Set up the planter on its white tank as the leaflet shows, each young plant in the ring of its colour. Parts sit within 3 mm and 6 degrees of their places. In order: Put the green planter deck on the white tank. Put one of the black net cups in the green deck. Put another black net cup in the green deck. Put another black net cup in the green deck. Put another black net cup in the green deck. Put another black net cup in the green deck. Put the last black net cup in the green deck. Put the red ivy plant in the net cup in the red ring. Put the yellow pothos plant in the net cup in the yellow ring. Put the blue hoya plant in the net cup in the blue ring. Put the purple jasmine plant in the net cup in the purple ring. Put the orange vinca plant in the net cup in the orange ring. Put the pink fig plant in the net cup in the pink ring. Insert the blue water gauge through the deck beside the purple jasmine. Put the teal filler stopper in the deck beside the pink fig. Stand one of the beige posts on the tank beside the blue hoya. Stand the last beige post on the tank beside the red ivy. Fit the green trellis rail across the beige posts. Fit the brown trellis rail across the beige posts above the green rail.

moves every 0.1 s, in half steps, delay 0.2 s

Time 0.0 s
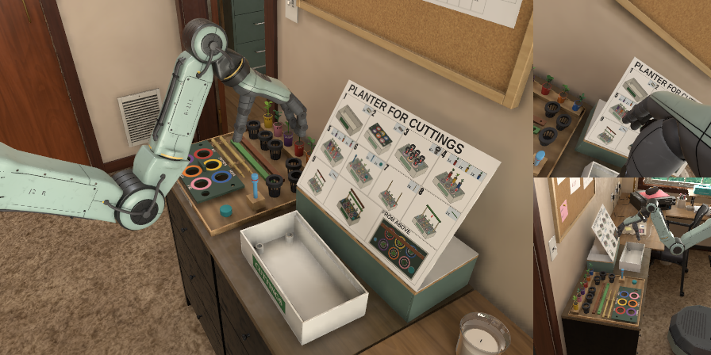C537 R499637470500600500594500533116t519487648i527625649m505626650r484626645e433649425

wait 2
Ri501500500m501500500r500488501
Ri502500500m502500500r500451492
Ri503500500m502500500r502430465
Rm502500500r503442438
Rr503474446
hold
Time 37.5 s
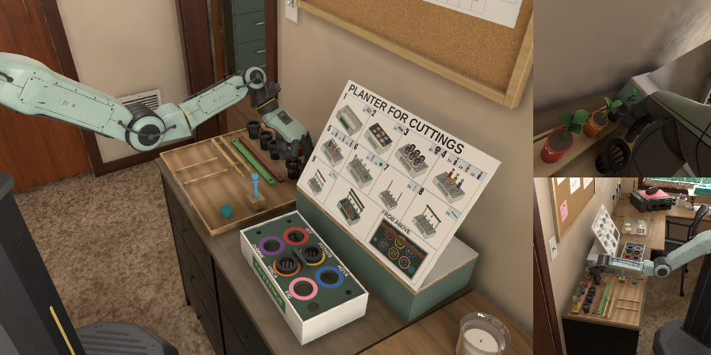C537 R518699530503600497579496439053t519520649i531592650m508592650r486548580e420648495

Rt500504500i500495500m500495500
Rt500501499i499498499m500498499
Rt501507499i499498499m500498499r500500498
R500496500t501511498i499497499m500497498r500500496
R500482500
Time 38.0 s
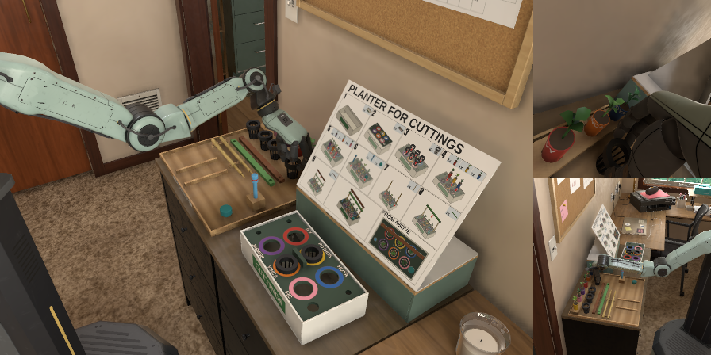C537 R518699530503600498579496439043t519524649i531585650m508586650r486548580e420648495

R497470494i500495500m500495499r500500496
R491464479r500500497
R482464458500500498500r500500497
R472464435i499495499r500501497
R466464420498502498500
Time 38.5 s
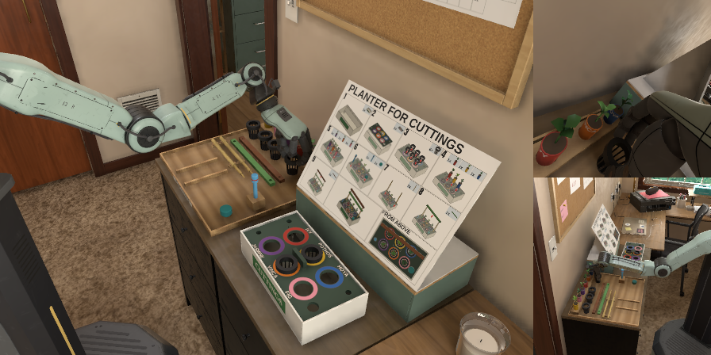C537 R516692527504600498580496440041t520526648i531585650m508586650r486548574e418652492

R466466410498502498500t500509499r500501497
R467468404
R474470397498502500500r500501497
R484472393
R494476392
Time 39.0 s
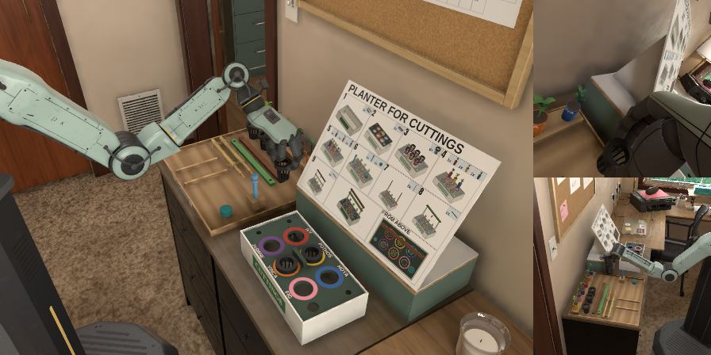C537 R508683504506600498579494439041t520526649i531584650m508586650r486550569e410663478

R502478391498500502500t500510498r500501499
R506482392
R510484391
R512486393500500502500
R512486393
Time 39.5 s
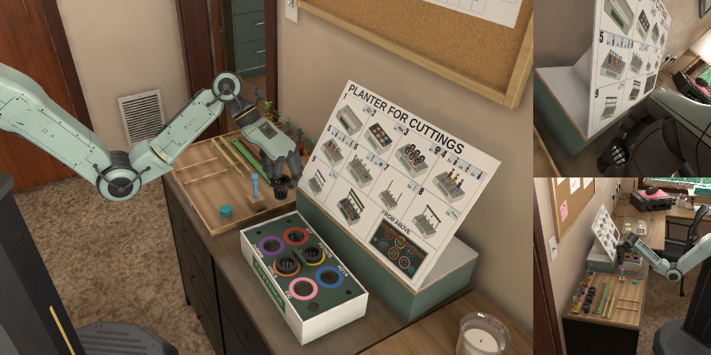C537 R508677474505600497579494439041t520526649i531584650m508586650r486551567e409667465

R512486391
R512490391498500502500
R512492391
R512494391
R512500393500500500500
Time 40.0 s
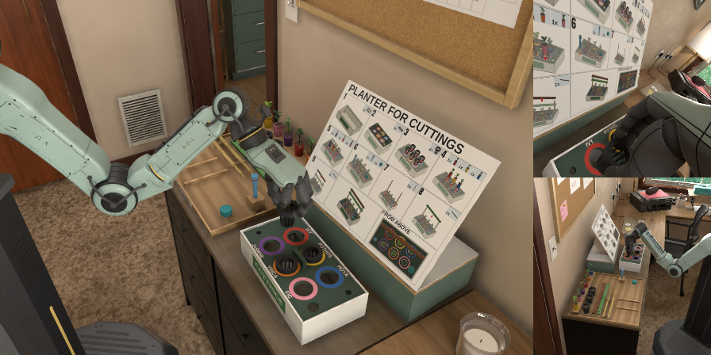C537 R512673444503600498579496439041t520526649i531584650m508586650r486551567e413666453

R515508395
R516518403
R516526415
R513524439
R511518464
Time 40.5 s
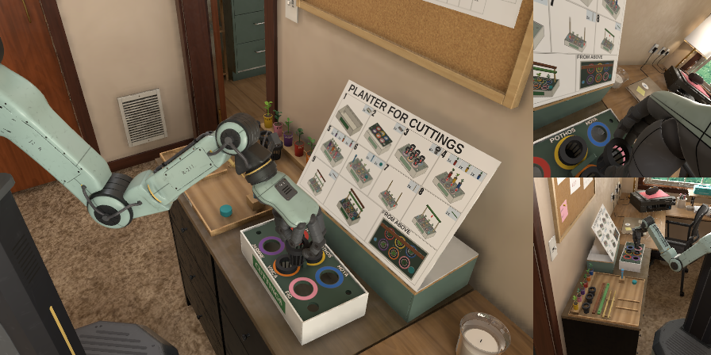C537 R516676416502600498580497439041t520526649i531584650m508586650r486551567e415664441

R506510485
hold
hold
hold
hold
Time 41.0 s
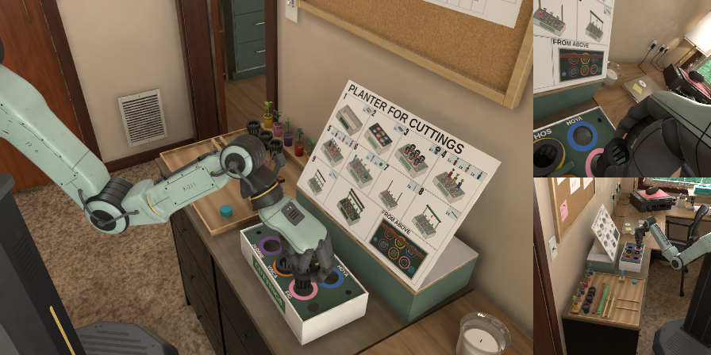C537 R518679408503600498579496439041t520526649i531584650m508586650r486551567e415664439

R500510500
R502522500498498500500
R502540500
R500554500500500500500
R498548500
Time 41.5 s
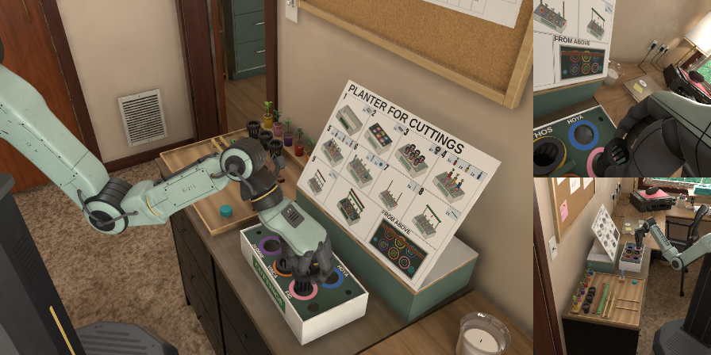C537 R518683408503600497580496440041t520526649i531584650m508586650r486551567e414665439

R500532500t499507499i500497499m500496499
R500516500t500502500i500499500m500499500
Rt500499500i500501500m500501500
hold
R500500500t500499500i500501500m500501500
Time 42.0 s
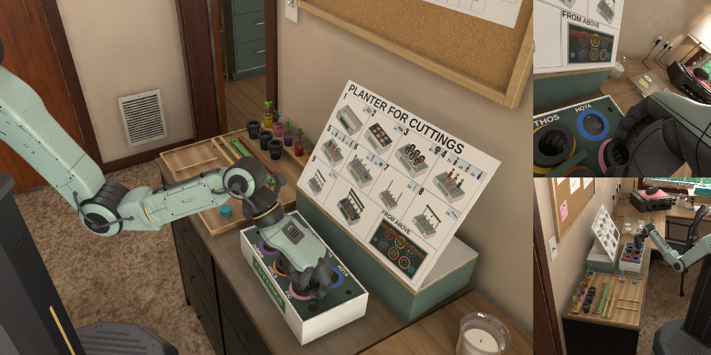C537 R518692408503600497580496440042t519525649i531585650m508587650r486551567e411667440

Ri500501500m500501500
Rt500497500i500503500m500503500
Rt500493500i500508500m500506500r500499504
Rt500492500r500499506
Rt500493500r500499506
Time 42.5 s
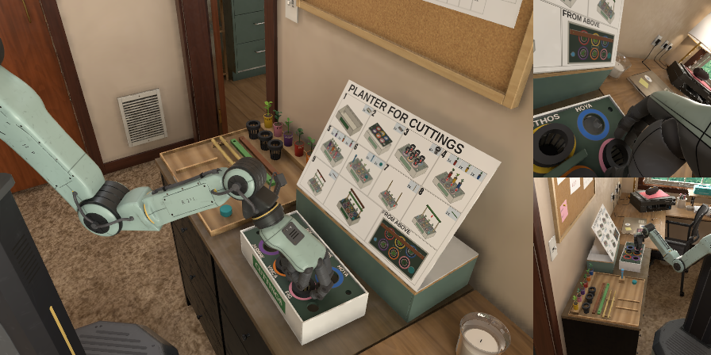C537 R518692408503600497580496440048t519523649i531588650m508590650r486551567e411667440

R500496500r500499507
R500480500t501499500r500499506
R498464502t500503500r500499505
R495458519
R492462542500498500500t500503500
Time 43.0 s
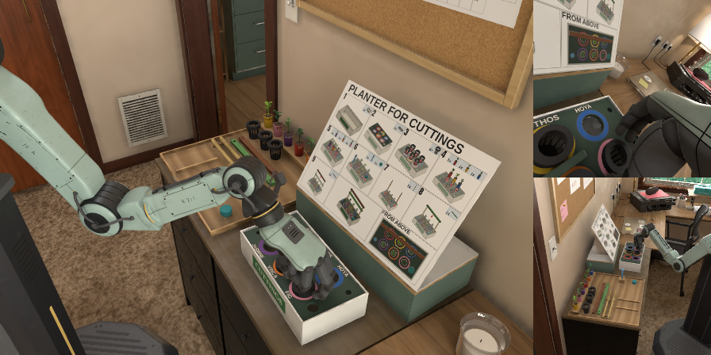C537 R518689408503600497580496440060t520515649i531594650m508594650r486549578e412666440

R488468571500494500500
R485476591500492502500
R483482602500492502500
R481488606500494500500
R481490606500494500500
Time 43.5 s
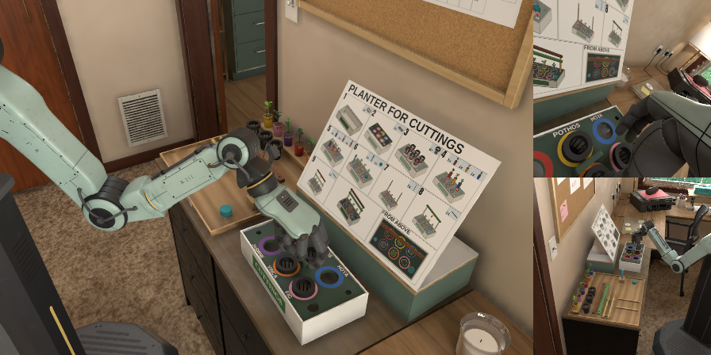C537 R515680425503600497582495443057t519518649i531594650m508594650r486549580e411667447

R481492606500492502500
R481494606502492502500
R481496606502492502500
R481496606500492502500
R481498606500492502500
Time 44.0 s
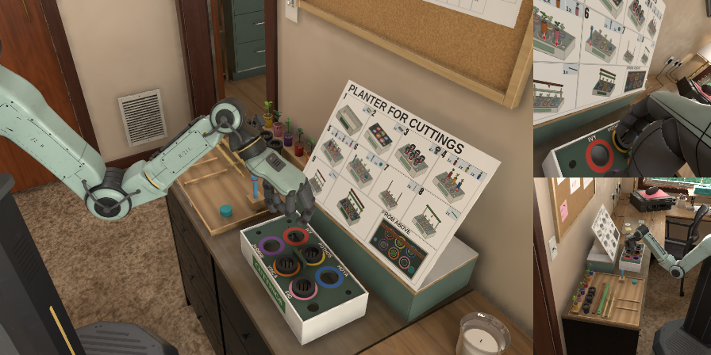C537 R510678455504600497586495449057t519518649i531594650m508594650r486549580e407669458

R481498606502492500500
R481498606502492500500
R481498606502492502500
R481498606500492502500
R481500606500492500500
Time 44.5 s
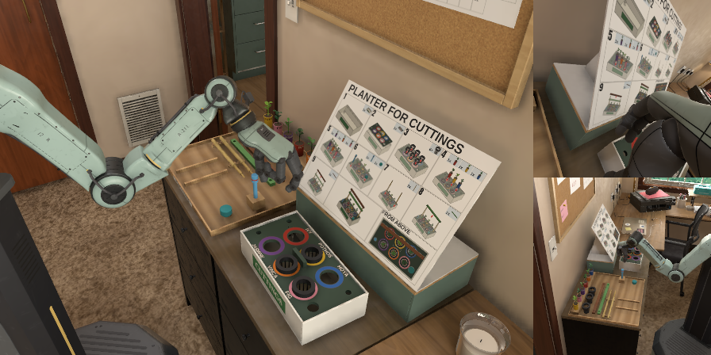C537 R504677484504600497589495455057t519518649i531594650m508594650r486549580e406668469

R483500606502492500500
R481500606502492500500
R481500606502492502500
R481502604502492502500
R481502604500492500500
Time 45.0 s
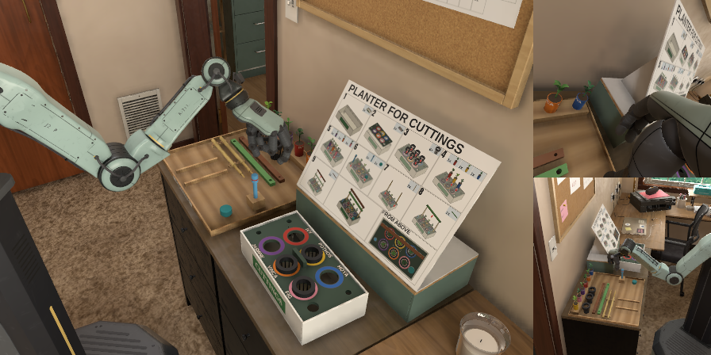C537 R499677513504600498592496462057t519518649i531594650m508594650r486549580e406664482

R481502606500492500500
R481504606502492500500
R481506604502492500500
R481506604502492500500
R481506606502492500500
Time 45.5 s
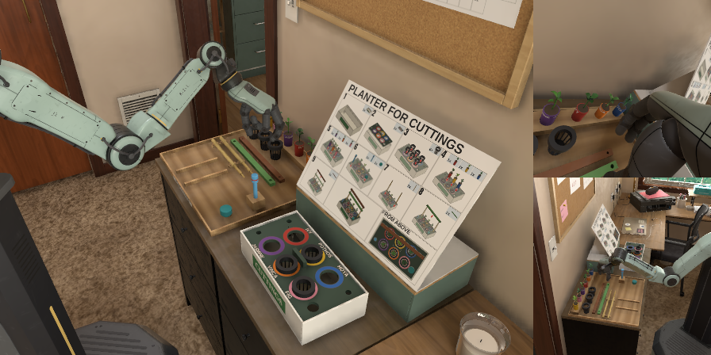C537 R493679542503600498595496468057t519518649i531594650m508594650r486549580e405658496

R481508606502492500500
R481512604502492500500
R483518602502494500500
R484524595502494500500
R484528583502494500500
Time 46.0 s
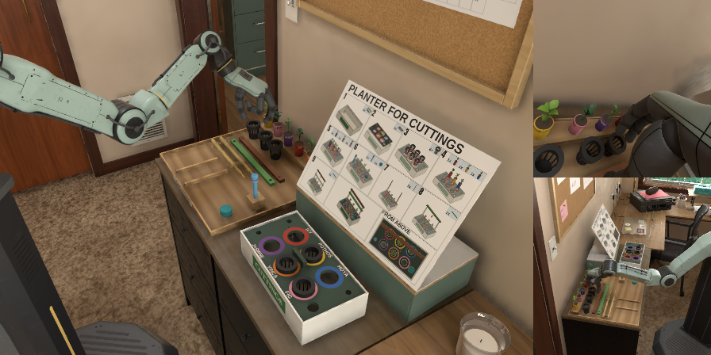C537 R488681571503600498597496475057t519518649i531594650m508594650r486549580e405647511

R490530556502494500500
R496528529
R499516510
hold
R500500498
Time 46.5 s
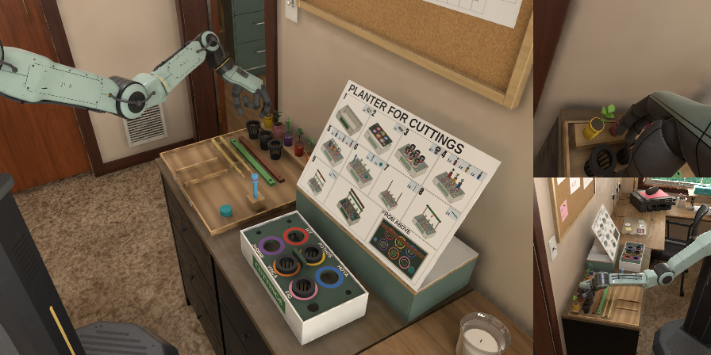C537 R485689588503600498598496479057t519518649i531594650m508594650r486549580e405639519

hold
R500504500
R502522502
R502538502
R502544500
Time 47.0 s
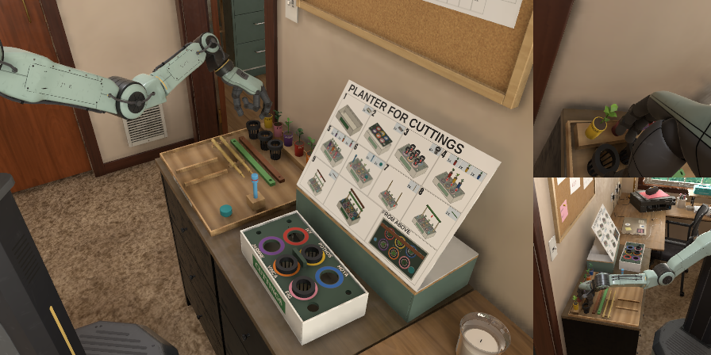C537 R485690588503600499598496479057t519518649i531594650m508594650r486549580e405639519

R502540500t500502500i500498500m500498500
R500524500t500505500i500494500m500494500
Rt500508500i500491500m500491500
R500500500t500505500i500494500m500494500
Rt500504500i500494500m500495500
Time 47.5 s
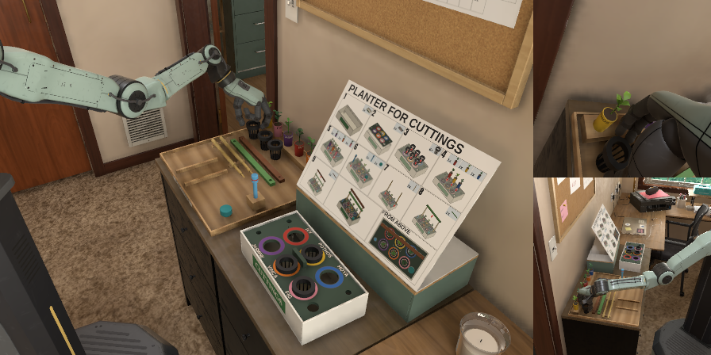C537 R485699588503600499598497479050t520521649i531590650m508590650r486549580e405639519

Rt500501499i499498499m500498499
Rt500505499i499498499m500497499r500500498
R498498500t501510498i499497499m500496498r500500496
R498486500
R500470498t500510499i500495500m500495499r500500497
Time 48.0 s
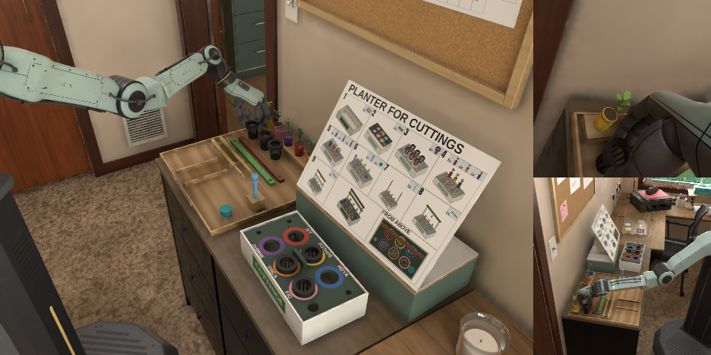C537 R485699588503600499598496479042t520525648i531585650m508585650r486549578e405639519

R502444490r500500497
R503424477500502500500r500500497
R505424455500504500500r500501497
R508434434500506500500i499496499r500501497
R510448416500506500500
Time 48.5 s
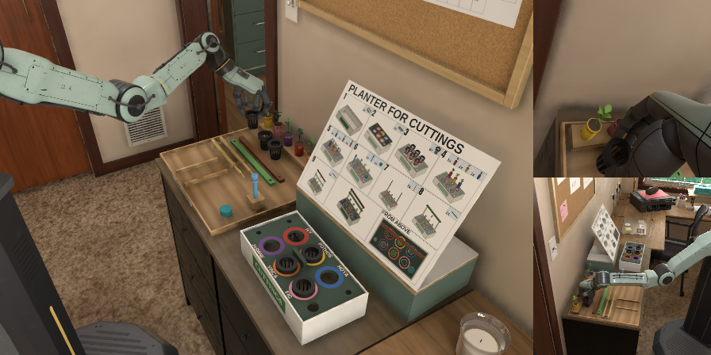C537 R486684583504600499597496478041t519525649i531584650m508585650r486549572e405643516

R512460403498506500500t501510498r500501497
R513474395498508502500
R512482393498508502500
R514490393498508500500r500501498
R514496391498508500500
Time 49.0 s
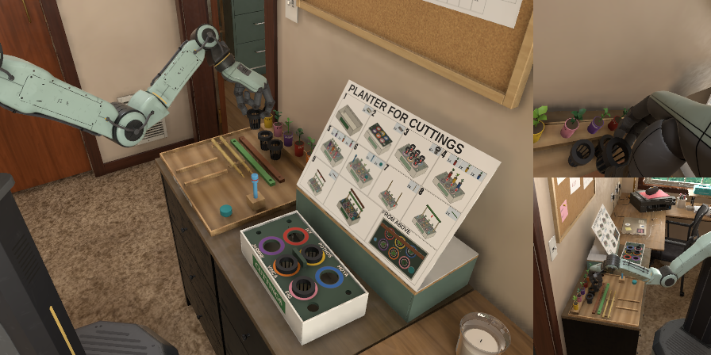C537 R489673557504600500596496472041t520525649i531585650m508585650r486551569e406654502

R514500391498508502500
R516500390498508502500
R518500392498508500500
R518500392498508500500
R520502392498508500500
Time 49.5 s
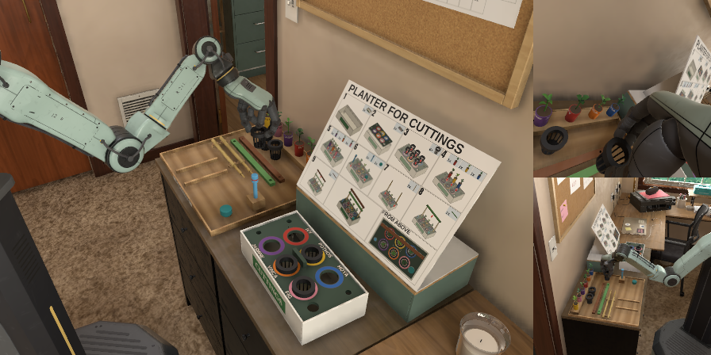C537 R494673527504600499594496465041t520525649i531585650m508585650r486551567e405662487

R523500394498508500500
R525500395498510500500
R525500395498510500500
R527500397500508500500
R529500397500508500500
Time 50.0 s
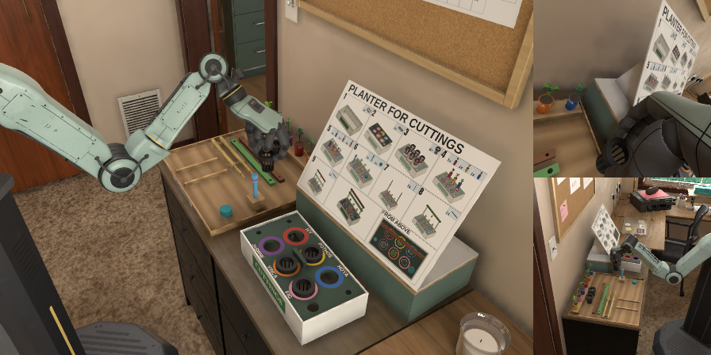C537 R500673498503600499591497458041t520525649i531585650m508585650r486551567e407666474

R533500396498508500500
R535500398498508498500
R536500400498508498500
R536498400500508500500
R538498401500508500500
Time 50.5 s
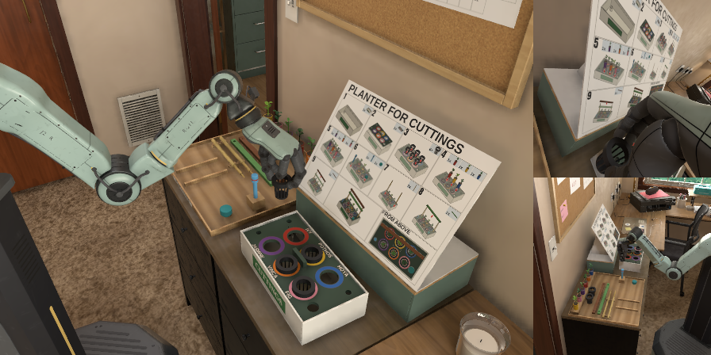C537 R510673469503600498587497451041t520525649i531585650m508585650r486551567e411666463

R542500401498508498500
R542502401498508498500
R540500401500506498500
R540502401500508498500
R542506401500508498500
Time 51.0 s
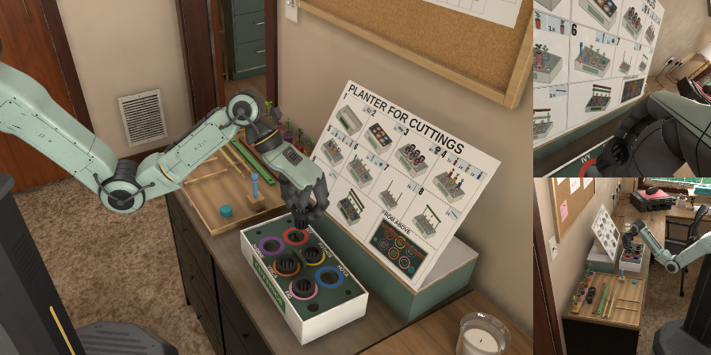C537 R521673442502600498584497445041t520525649i531585650m508585650r486551567e419662452

R539512407498508498500
R536516414498506498500
R527522437500504498500
R515522465500504498500
R506516487
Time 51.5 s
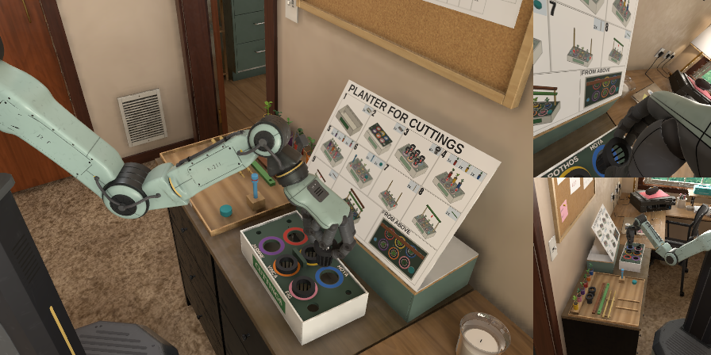C537 R531677418502600498580497440041t520525648i531585650m508585650r486551567e426657442

hold
hold
hold
R500510498498500498500
R502524498
